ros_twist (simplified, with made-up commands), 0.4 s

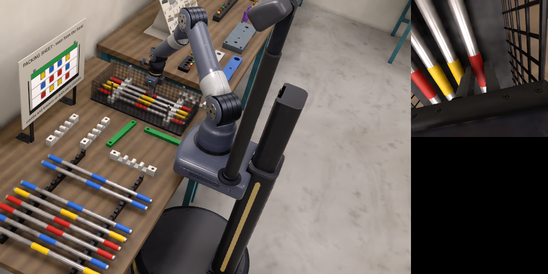R 463 -290 836, 1 0 -100, 1 -100 0, 19. Base. Camera -166 1386 2137, 14 -76 -64, -91 -35 21

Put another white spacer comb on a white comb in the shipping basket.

twist: {linear: {x: 0.001, y: 0.000, z: 0.021}, angular: {x: 0.00, y: 0.00, z: 0.00}}
gripper: {position: 0.034}
cmd_vel: {linear: {x: 0.000, y: 0.000}, angular: {z: 0.000}}
